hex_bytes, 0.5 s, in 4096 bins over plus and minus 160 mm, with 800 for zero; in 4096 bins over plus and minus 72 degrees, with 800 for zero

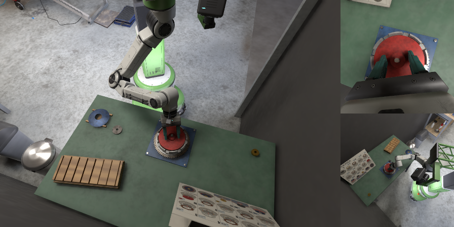R 16 885 388, 8 84 -54, -99 0 -14, 57. Base. Camera 970, 1 86 51, 100 -1 0

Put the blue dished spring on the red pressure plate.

7128EB5DF7FF7B47AC658800800800
